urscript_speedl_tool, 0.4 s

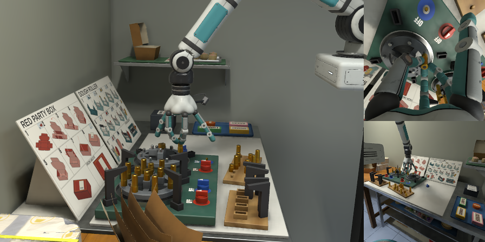R 2 388 1349, 0 100 0, -33 0 -94, 11, tips 0 -13 146, 99 -32 140, 8 11 146, -8 11 146, -91 -30 145. Base. Camera 525, 0 24 97, 100 -2 0

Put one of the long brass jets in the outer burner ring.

speedl(in_tool([0.000, 0.000, 0.008, 0.00, 0.00, 0.00]), a=5)
rq_move(255)
set_thumb([0.000, 0.000, 0.000])
set_index([-0.008, 0.004, 0.006])
set_middle([0.000, 0.000, 0.000])
set_ring([0.000, 0.000, 0.000])
set_little([0.009, 0.003, 0.003])
set_base([0.000, 0.000, 0.000])
